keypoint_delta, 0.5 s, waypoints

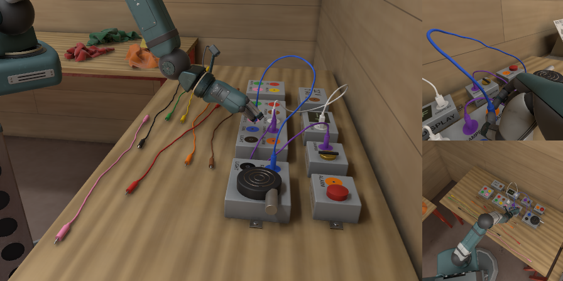R 114 384 869, 68 65 33, 44 -1 -90, 1, tips 18 35 106, 18 58 107, 6 45 63. Base. Camera 481, 0 46 89, 100 0 0

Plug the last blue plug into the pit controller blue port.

R499516530502497503499497512t500503498i500497498m500499500 B500500499
